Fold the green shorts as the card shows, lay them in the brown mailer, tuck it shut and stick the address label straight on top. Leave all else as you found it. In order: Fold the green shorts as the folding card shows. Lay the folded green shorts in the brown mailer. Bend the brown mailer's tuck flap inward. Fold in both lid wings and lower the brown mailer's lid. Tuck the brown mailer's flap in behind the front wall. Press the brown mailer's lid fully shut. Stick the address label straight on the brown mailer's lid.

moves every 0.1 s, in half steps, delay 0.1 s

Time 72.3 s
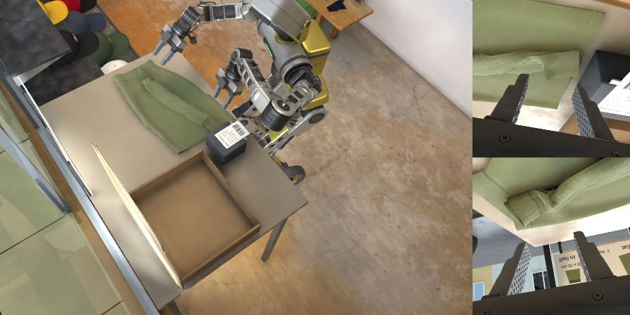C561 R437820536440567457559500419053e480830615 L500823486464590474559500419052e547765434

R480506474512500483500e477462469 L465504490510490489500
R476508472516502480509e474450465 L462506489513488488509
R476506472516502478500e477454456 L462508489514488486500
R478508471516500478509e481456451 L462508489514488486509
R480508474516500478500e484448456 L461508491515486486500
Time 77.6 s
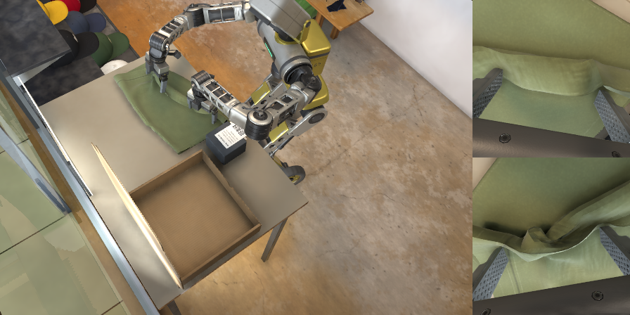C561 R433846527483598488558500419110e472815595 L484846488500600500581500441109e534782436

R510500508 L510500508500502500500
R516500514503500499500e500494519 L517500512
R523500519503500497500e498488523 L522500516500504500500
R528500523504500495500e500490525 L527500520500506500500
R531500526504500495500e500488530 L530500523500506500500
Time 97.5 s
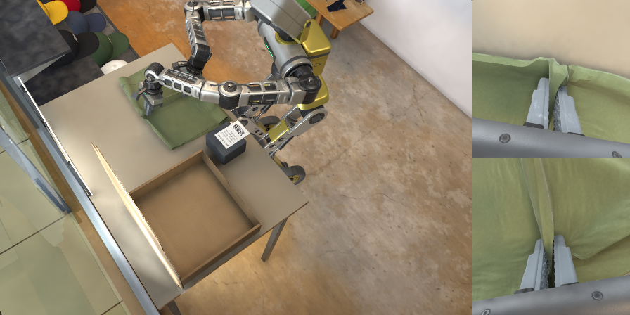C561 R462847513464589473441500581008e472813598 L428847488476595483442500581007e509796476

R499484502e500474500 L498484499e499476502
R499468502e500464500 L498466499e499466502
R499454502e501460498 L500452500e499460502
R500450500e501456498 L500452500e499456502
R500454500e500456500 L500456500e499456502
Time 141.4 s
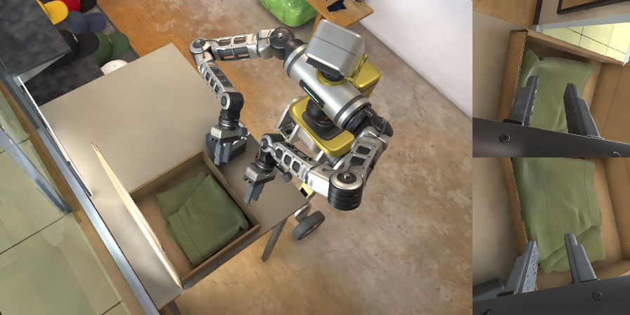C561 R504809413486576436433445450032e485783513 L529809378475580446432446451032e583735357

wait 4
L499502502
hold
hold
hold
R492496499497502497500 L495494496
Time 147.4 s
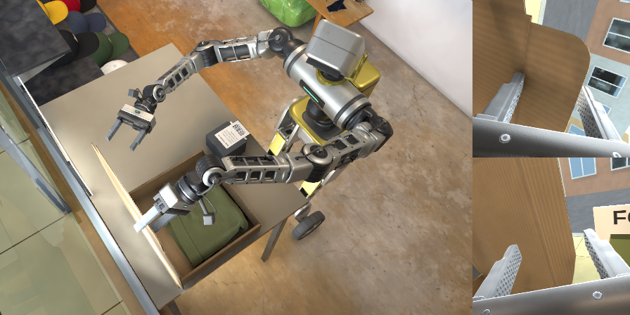C561 R424778411459500409409501541075e488790518 L458739329428547448462412473061e564734375

L501496503495500507500
L506496502492500512500e532486469
L508498503491500514495
L507500505491500514500
L507502505488500515496
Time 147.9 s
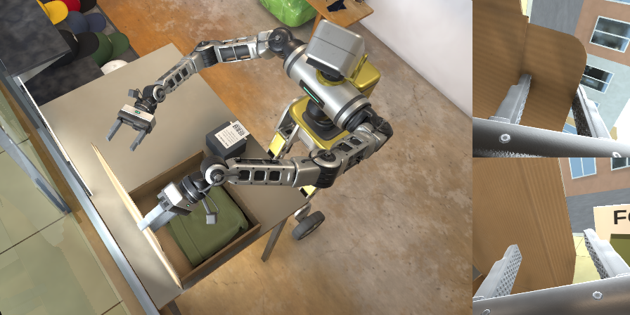C561 R424778411459500409409501541075e488790518 L459738329425538445469407478048e570732370

R498500499 L507502505488500515500
L507504505488500515495
L507504505488500517500
L507506505488500515495
L507508505489500513500
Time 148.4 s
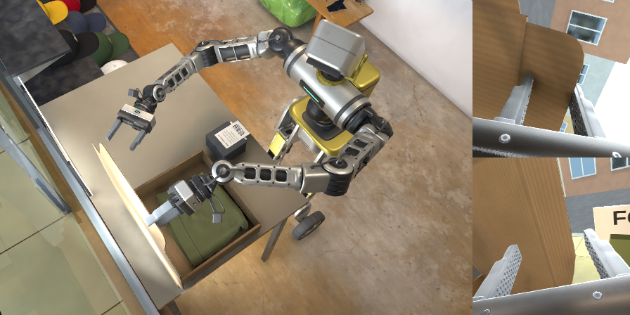C561 R424778411459500409409501541075e488790518 L461737331421519442484402489042e576731364

L507510505489502513496
L508512503489502513500
R498502499500502500500 L508516503492500512500
L506518502493500508500
R499500497500500500500 L504520501495500507506e503510492
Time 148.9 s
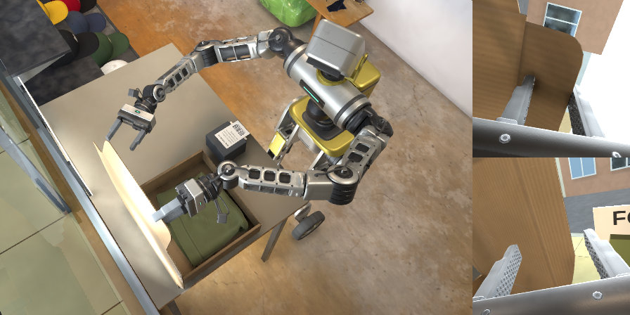C561 R424778411459500409409500541075e488790518 L464737333419503441498400499039e580734359

R499502497 L501520498497500503500
L499522497497500501500
L499522497
hold
hold
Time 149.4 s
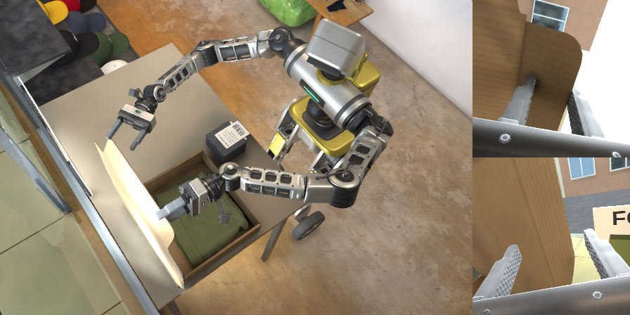C561 R424778411459500409409500541075e488790518 L465737334419495441504400503038e581735358

hold
L496522494501500498500
L498524495
L497526497500500500500
L499530497499500502500
L499532497497500501500
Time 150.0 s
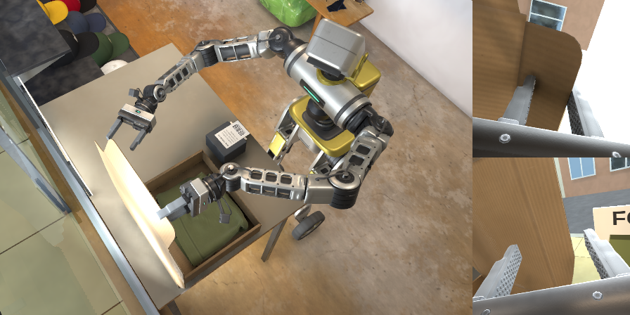C561 R424777411459500409409500541075e488790518 L466737335419493442506400504038e581736357

L499536497497500501500
L499536497497500501500
L501534498497498503500
L503530499496498505500
L501528498496500505500
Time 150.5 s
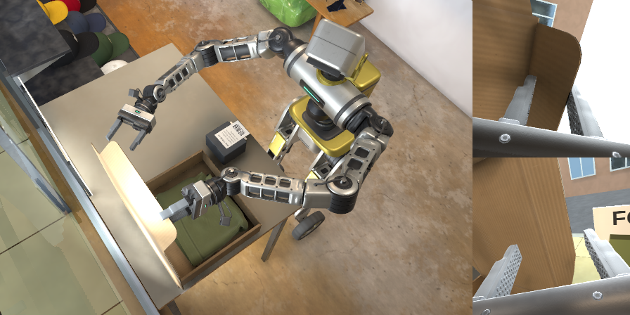C561 R424778411459500409409500541075e488790518 L467741335420486442511401509037e581740356

L501528496496500505500
L501528496496498505500
L499526496495498507500
L499526496495498509500
L498526495495498509500
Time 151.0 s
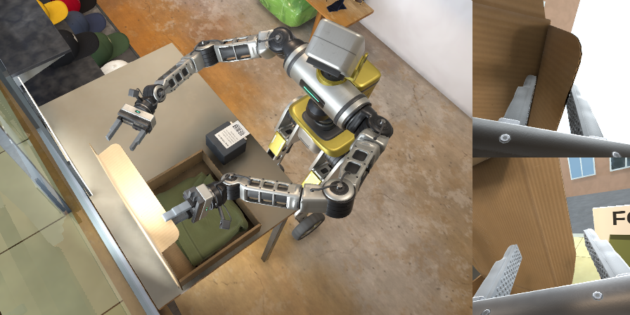C561 R424778411459500409409500541075e488790518 L467745336421477443519403514036e581746355

L498524495493500508500
L498524493492500510500
L496524492492498512500
L494524492492498512500
L494522492492498512500
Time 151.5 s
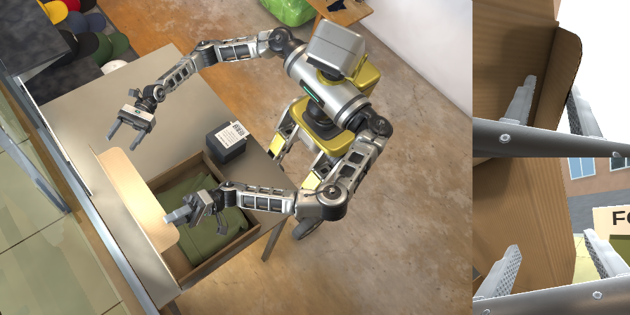C561 R424778411459500409409500541075e488790518 L467750336424465445529406521036e578752355

L494520492491498514500
L494520492489498513500e478526515
L493518489489498513500e477524517
L493516491491498514500e476528521
L494514492494498511500e479522518
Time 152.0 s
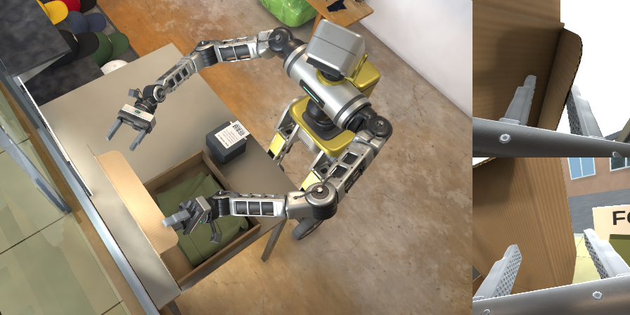C561 R424778411459500409409500541075e488790518 L466753335430450450540413530036e573759359

L498512495495498507500
L499510496497498503500
L499508496
hold
hold
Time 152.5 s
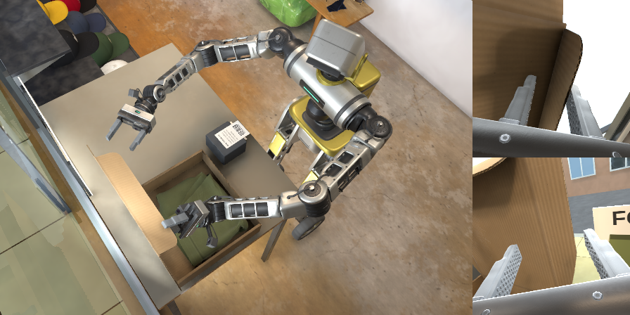C561 R424778411459500409409500541075e488790518 L465754334433443452546418533036e570762362

L499504496503498497510
L501504496506498496507
L503502497507498492500
L504502495509500486509
L506498496512500483500
L509494499515498482508
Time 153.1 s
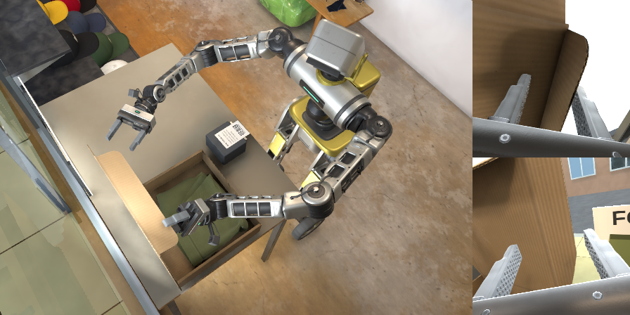C561 R424778411459500409409501541075e488790518 L465754334430450450541413529053e572760359

L508492503516498478500
L508490503516500478508
L511486506516500478500
L512484508516500480506
L513486511512500483500
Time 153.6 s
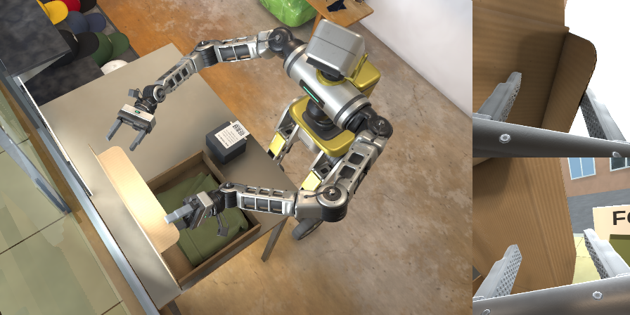C561 R424778411459500409409501541075e488790518 L468752335422472443522404516069e580751354

L519494511508500488500e522472493
L530500512505500493500e527476490
L539502509
L540502506
L539504503499500502500
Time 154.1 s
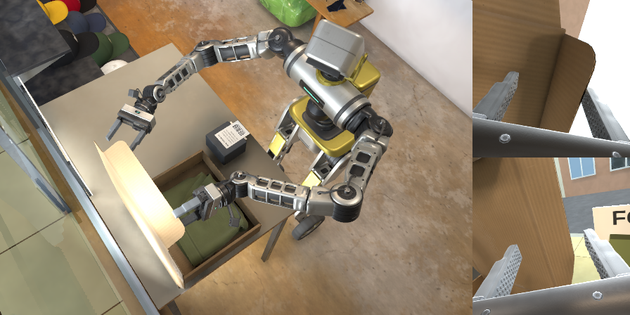C561 R424778411459500409409501541075e488790518 L474750339420484442513401510075e587745352

L530504504
L520504503499500502500
L509502503
hold
L500500500
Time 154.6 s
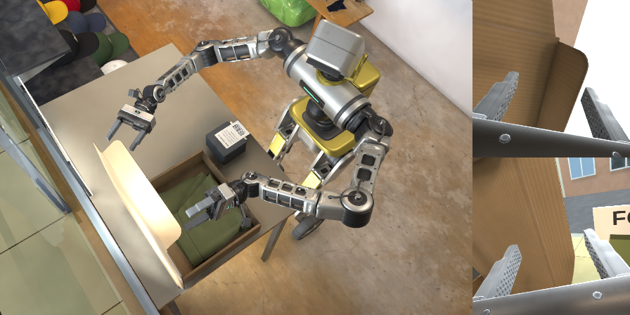C561 R424778411459500409409500541075e488790518 L482751339420483442514401510075e592745349

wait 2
R501500498
R503498492
R508494484500498500500e495488496
R510492478e489478494
R511488474500498500500e487470493
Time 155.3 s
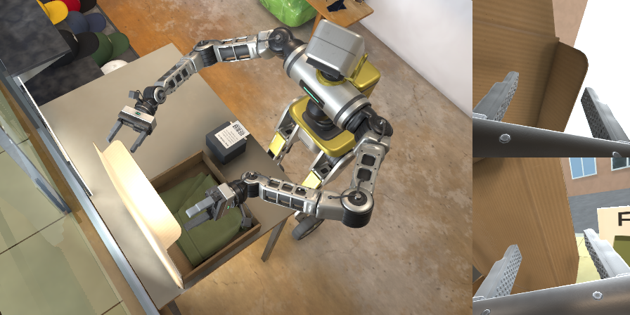C561 R425777408460500409409500540075e488789518 L482751339420483442514401510075e592745349

R514488473501498498500e486466491
R512488472501498498500e486460491
R511490474e486458491
R507490479e486450493
R503490486e487448493
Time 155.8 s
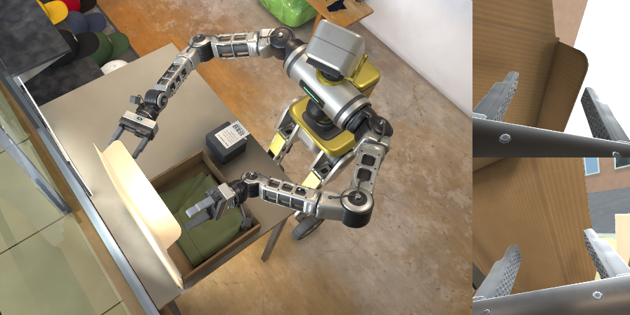C561 R428774401461500408408501539075e484779515 L482751339420483442514401510075e592745349

R496488494e493448495
R493490502502502501500e494448500 Le499500502
R488490509502504501500e495452502
R485490514500504500500e497452503
R482492515500504500500e497460503
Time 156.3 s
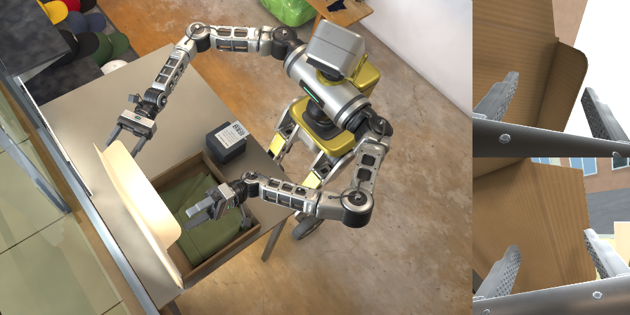C561 R426771401459501409409501541075e482765515 L482751339420483442514401510075e592745349

R482490515499504502500e501466503 Le500498500
R486492516499504502500e502468505
R489494513e502476505
R491494507500502500500
R494498504
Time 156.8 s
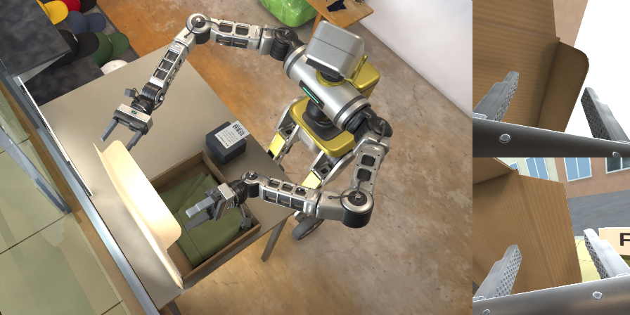C561 R422769405456500410410500544075e482756516 L482751339420483442514401510075e592746349

hold
hold
hold
L501502498497500497500
L504504495494502494500
L507506492488504492500
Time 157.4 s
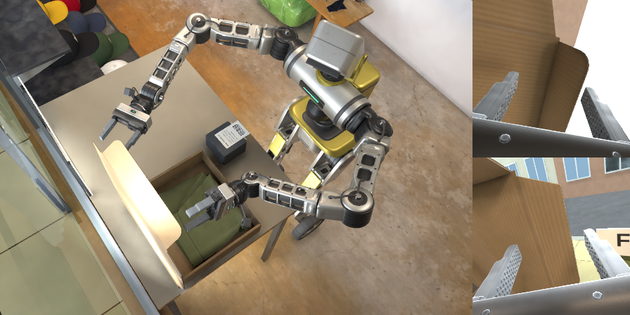C561 R421769405456500410410500544075e482756516 L482751339420483442512401512075e592745349

L508508490483504488497
L510512484478506484500
L512514485476508479500e525486494
L512516483474508478500e527482495
L512514483474508478500
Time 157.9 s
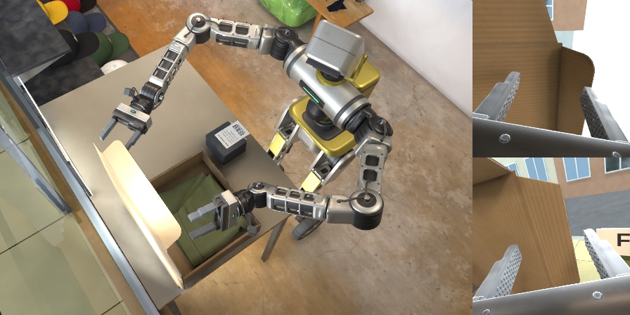C561 R421769405456500410410500544075e482756516 L484754336415485450499404530072e598744347

L512516483474508476500
L512516483474508476497
L512516483472508477500
L512514483474508478500
L512514485473506480500
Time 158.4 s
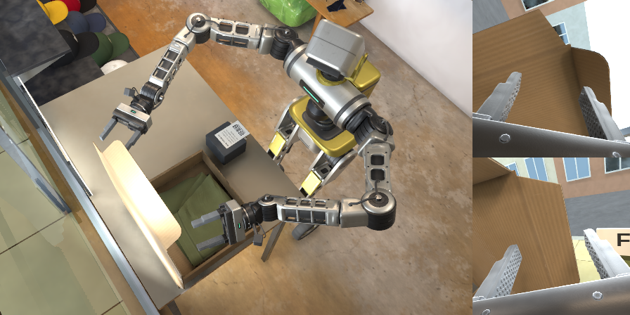C561 R421769405456500410410500544075e482756516 L488759331409493459483417553069e605741346

L512514485473506480497e518504496
L509516486472508482500e522514493
L510514484472508484500e522516493
L510512484471508486500e518510496
L509512486471508486500e516506497
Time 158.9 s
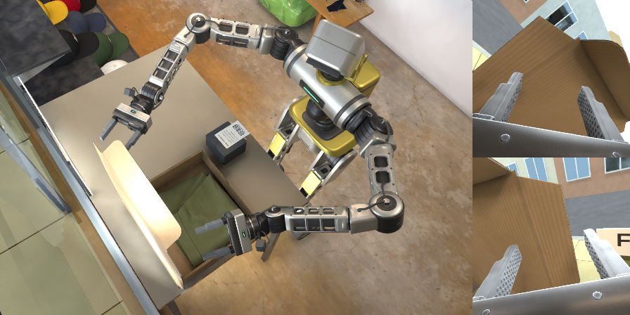C561 R422769405456500410410500544075e482756516 L490763327406499466474438574066e611742344

L507510486472508488500e514508496
L503508484472510490500e506514496
L498510480471510492500e504520495
L495512477470510494500
L493510478472510494500
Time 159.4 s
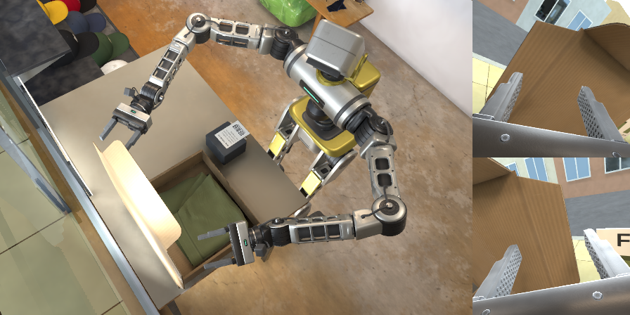C561 R421769405456500410410500544075e482756516 L491765322403500475477464590066e614745343

L493510478472510494500
L491506478472508496500
L491508478474508495500e494536498
L490506480478506496500e489520500
L491506482480506497500
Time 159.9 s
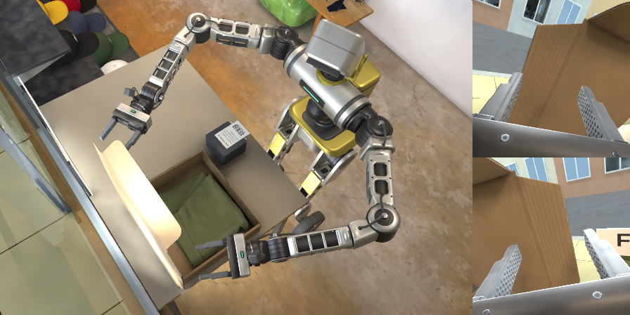C561 R421769405456500410410500544075e482756516 L489768316401500483483488598066e613756342

L491506488484506497500
L494500494488504498500
L498500495492502497500
hold
hold
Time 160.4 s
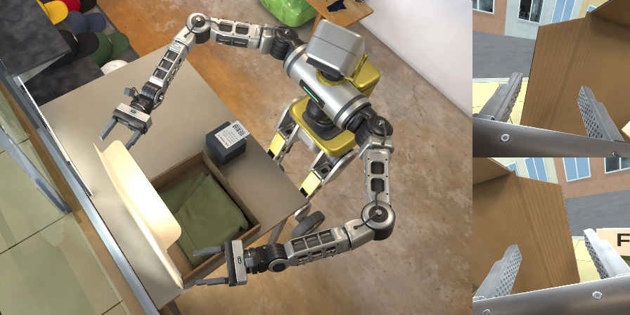C561 R421769405456500410410500544075e482756516 L487769313401500487487500599066e609754343

hold
R496500492500500500491 L492502499499500502500
R493500483 L481502500
R488502473 L472502496
R485502469 L466500494
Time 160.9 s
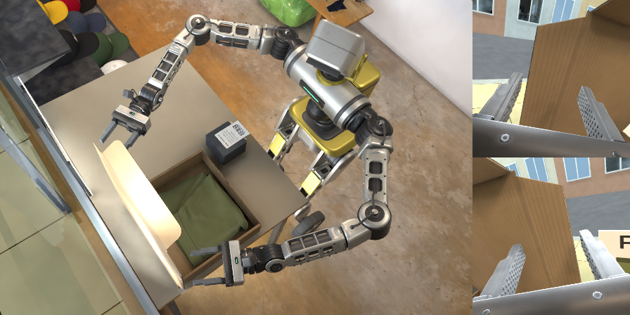C561 R420769403456500410410500544066e481756514 L485769313401499487487500599066e607754343

R484502467 L463498496
R482500466 L463500496
R483498469 L466500494
R486498474 L470500494
R490498481 L478500496
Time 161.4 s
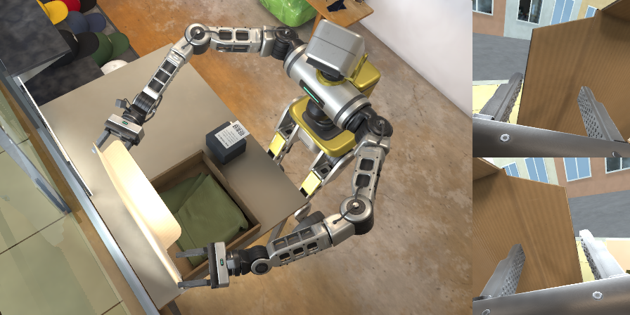C561 R416769394456500410410500544066e481755502 L475769312401499487487500599066e595753346

R494498487 L486498497
L494500498
hold
hold
R500502500500500500488 L500500500500500500488
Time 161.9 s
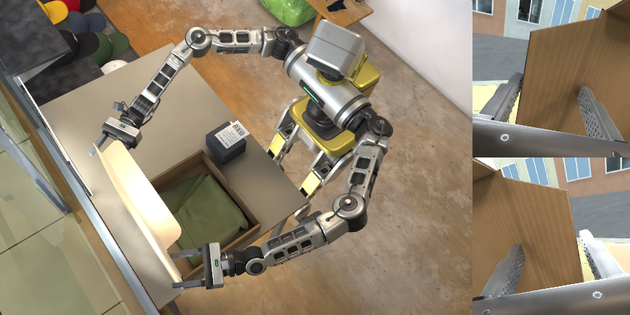C561 R415769392456500410410500544066e482754498 L472769312401499487487500599066e591753348

hold
hold
hold
hold
R500502500500506500500 L499500502500496500500
R501502503500508500497 L502502501500492500500
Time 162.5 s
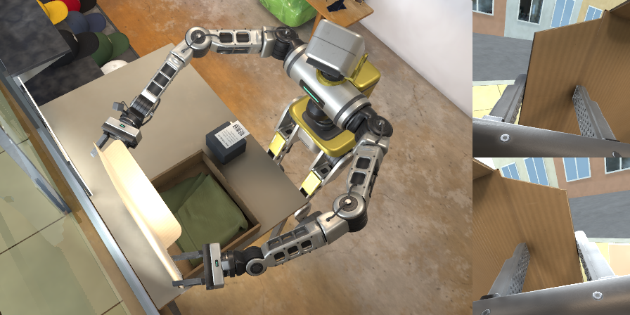C561 R415769392455500411411500545054e481754498 L473769311401500486486500599054e591753348

R503502503501504498500 L501502503500494500497
Re500492500
R503500499500500500500e500480494
R503498499499502502497e501482496 L498500499502496501497
R504496501500508500500 L502502501502488501500e513534492
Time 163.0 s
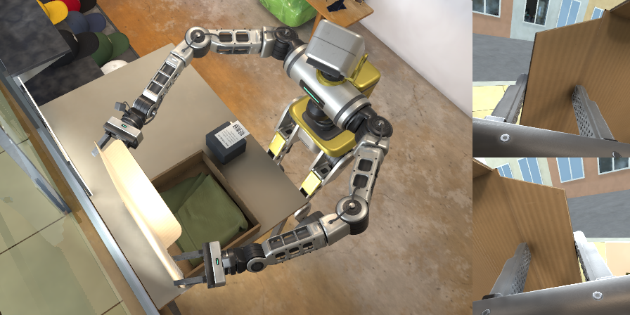C561 R415769393452500413413500548049e481756499 L473769311402499482482501598050e593755347

R506500502500510500500e500496506 L505502504
R504500501500506500500e501502504 L502502505501496498500
Re500502500 Le497488501
Le497478503
Le494476504
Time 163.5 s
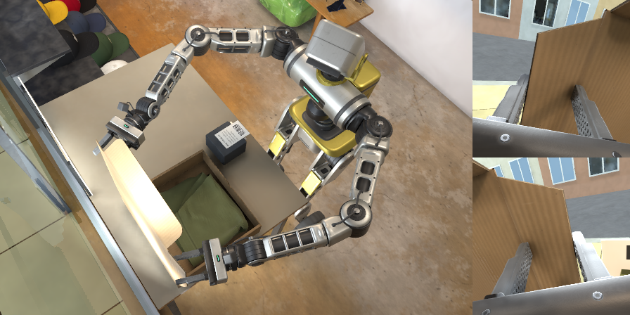C561 R415769393447500415415500553049e481754500 L474769312403499477477500597050e595759346

R503498497500502500497 L497500501500498500495e494478504
R507498498498506499500 L501498503501494503500e497486501
R510498501498512499495 L504500506502488501493e503490499
R512498502500514500500 L504500508500486500500
R512500502502514501495 L503500510501484498494
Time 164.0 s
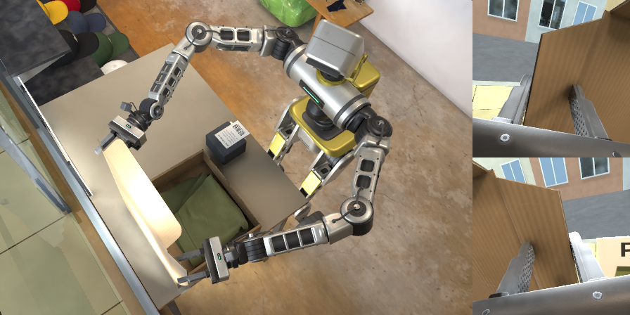C561 R416769394441500419419500559043e482750500 L475769312404499470470500596044e596754346

R512500502500516500500 L505500510501484498500
R513500500500516500497 L507502511500484500496
R515500501501514498500e505486493 L506500513500486500500
R517500500501510498500e503494499 L504502514501488498500e496486505
R520500498500506500500e499498502 L504502518e502498501
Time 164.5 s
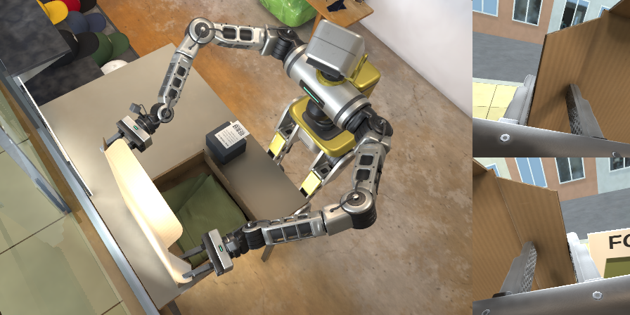C561 R418769396430500429429500570037e483743497 L478769313410499457457500590037e594745348

R523500495e499500504 L503502522e503500499
R526500492e498502506 L500500525e502496501
R529500489e498504506 L498500529e500498500
R529500485501494498500e499504504 L496500530
R527500484e499506504 L495500526
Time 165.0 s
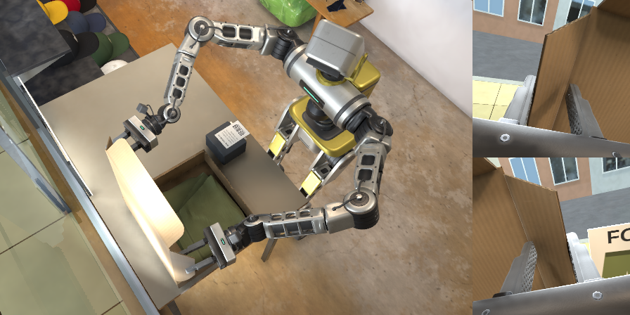C561 R422769397428500431431500572037e483743499 L479769317411500455455500589037e596745348

R524500487 L496500524500504500500
R519500488500496500500 L495500520
R514500490 L495500513
hold
hold
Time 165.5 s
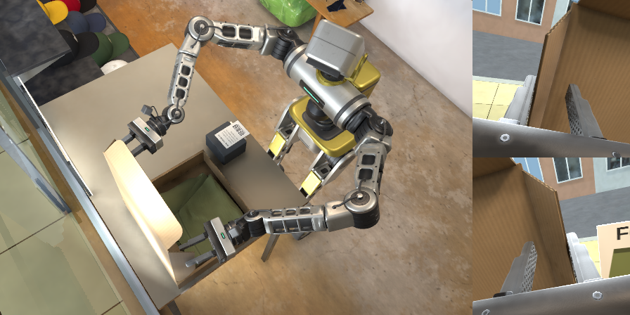C561 R426769395429501429429500571037e483744499 L479769321410500456456500590036e596744348

hold
R500500500500500500500 L500500500500500500500
hold
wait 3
R508500494500498500500 L499500508500502500500
R514498490497496501500 L500498513502504501500
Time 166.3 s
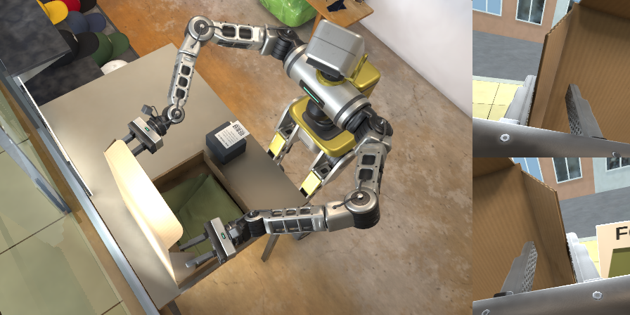C561 R426769396429501429429500571037e483744499 L479769321410500456456501590036e596744348

R519498488497492501500 L498498516502506501500
R519498488500490500500 L495498520500510500503
R522498486500486500503 L493498525500514500500
R524498485500482500504 L495498526500516500500
R521498488500480500500 L496498524500518500500
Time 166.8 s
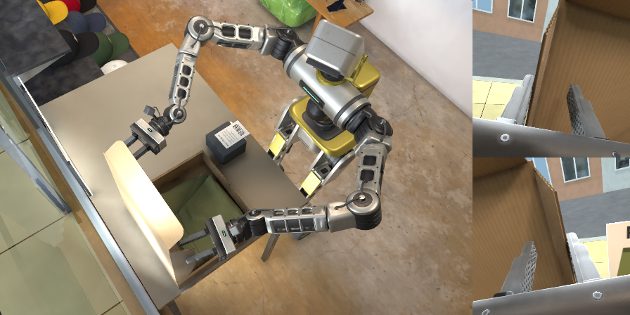C561 R430769393434500425425500566041e483745500 L479769324408500462462500592040e598744347

R519498490500480500500 L494498523499522502503
R516498491498480499500 L494498523499522502500
R517498487500480500503 L493498521500518500500
R515498488500484500500 L493498519500516500500
R512498489500486500500 L493498519500516500500
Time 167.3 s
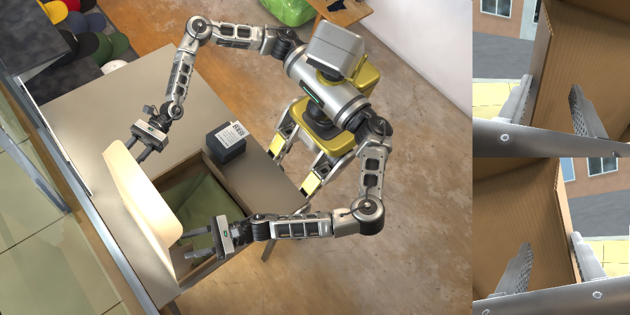C561 R434769391447500415415500553045e482748505 L479769328403500476476500597044e601750345

R512498489500486500500 L494498517500514500500
R512498489500488500500 L492498516500512500503
R510498491499490502500 L492498516500512500500
R509498493499490502503 L495498515500510500500
R512498496500492500500 L499498515
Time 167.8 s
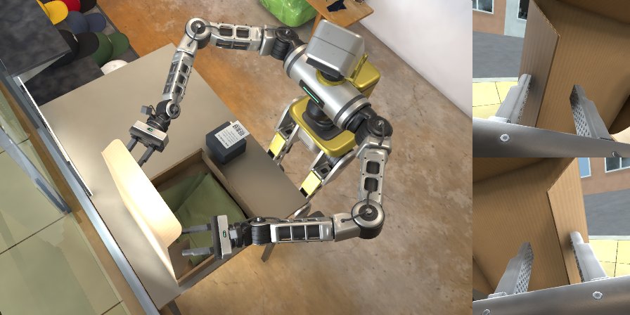C561 R436769389456500410410500544045e481752506 L477769331401500486486500599047e603756344

R515500501 L504500518500506500500
R521502505 L512502521
R526506511 L519504524
R530508517 L524508528
R534510518 L527510531
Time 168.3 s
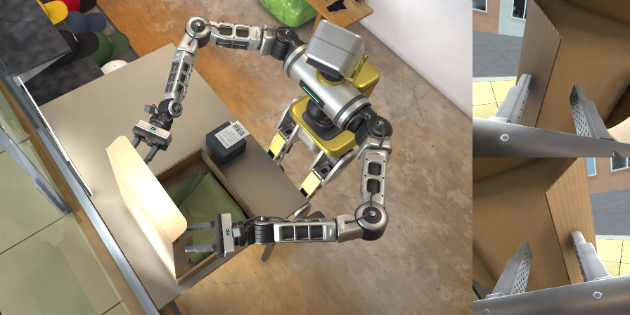C561 R439770391458500409409500542048e481753509 L480770334401500489489500599047e606756343

R535512521 L529514531
R537514521500496500500 L529516531
R537518521e503498522 L531518532e522496497
R538520520 L532522530e524498498
R536522519 L530524530e520502498
